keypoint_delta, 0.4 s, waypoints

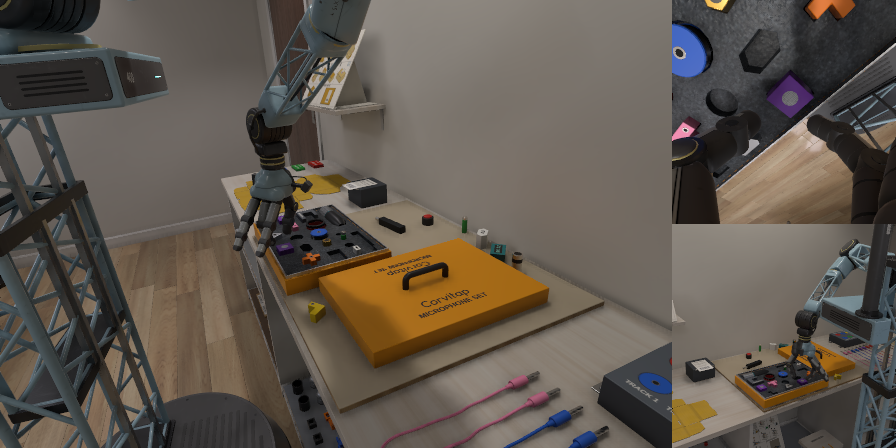R -183 386 896, -7 100 3, -46 0 -89, 46, tips 0 -35 176, 30 118 163, 0 34 179, -30 124 157. Base. Camera 1242, -3 39 92, 100 9 0

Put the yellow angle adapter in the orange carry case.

R544503390525494512459494568t500500500i500505496m500500500r500499500 B500500501
